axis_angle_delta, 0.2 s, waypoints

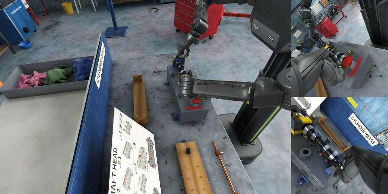R 445 -178 178, -1 -1 -100, 99 17 -1, 4, tips 14 28 90, 15 51 92, 5 38 53, -8 34 49, -18 34 44. L 501 178 180, 0 0 -100, 38 92 0, 3, tips 15 -28 90, 15 -50 92, 5 -37 54, -8 -33 49, -18 -33 44. Base. Camera 710 674 773, 0 -68 -73, -99 9 -9

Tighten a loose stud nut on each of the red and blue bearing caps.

right position: 0.1 0.1 0.1; rotation: 0.02 -0.02 1.00 16.2; gripper: 0.6; thumb: 0.0 -0.2 -0.1; index: 0.0 0.3 0.0; middle: 0.0 0.0 0.0; ring: 0.1 -0.1 0.0; little: 0.1 0.0 0.0
left position: 0.0 0.0 0.0; rotation: -0.01 0.01 1.00 16.4; gripper: 0.5; thumb: 0.0 0.2 0.0; index: 0.0 -0.2 0.0; middle: 0.0 0.0 0.0; ring: 0.0 0.0 0.0; little: 0.0 0.0 0.1
base: 0.0 0.0 0.0
